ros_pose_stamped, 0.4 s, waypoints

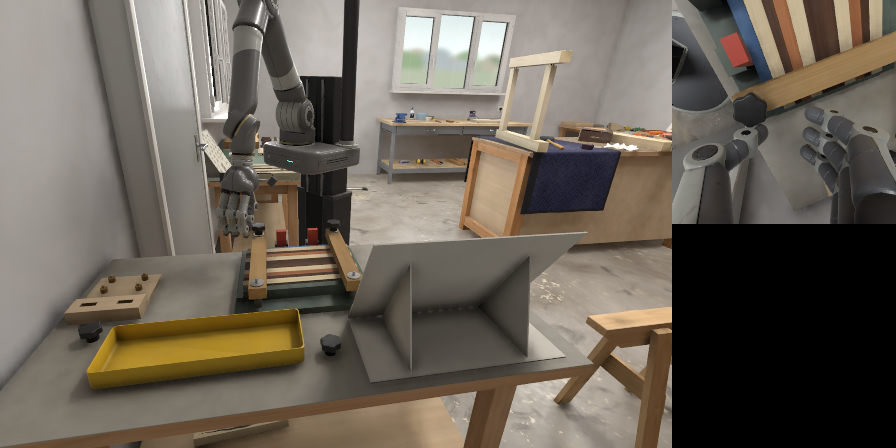R 452 209 961, 14 8 -99, 85 51 16, 46, tips 0 -34 175, 30 35 178, 0 36 178, -30 35 178. Base. Camera 957 1036 1353, -69 -62 -37, -68 73 3
pose: {position: {x: 0.4516, y: 0.2087, z: 0.9613}, orientation: {x: 0.491, y: 0.868, z: 0.069, w: 0.040}}
gripper: {position: 0.0462}
thumb: {thumb_x: 0.0000, thumb_y: -0.0335, thumb_z: 0.1749}
index: {index_x: 0.0303, index_y: 0.0353, index_z: 0.1778}
middle: {middle_x: 0.0000, middle_y: 0.0360, middle_z: 0.1779}
ring: {ring_x: -0.0303, ring_y: 0.0354, ring_z: 0.1780}
base: {forward: 0.0000, left: 0.0000, turn_left: 0.000}

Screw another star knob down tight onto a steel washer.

pose: {position: {x: 0.4009, y: 0.2139, z: 0.9592}, orientation: {x: 0.482, y: 0.874, z: 0.054, w: 0.033}}
gripper: {position: 0.0516}
thumb: {thumb_x: 0.0000, thumb_y: -0.0391, thumb_z: 0.1759}
index: {index_x: 0.0303, index_y: 0.0354, index_z: 0.1776}
middle: {middle_x: 0.0000, middle_y: 0.0358, middle_z: 0.1783}
ring: {ring_x: -0.0303, ring_y: 0.0354, ring_z: 0.1779}
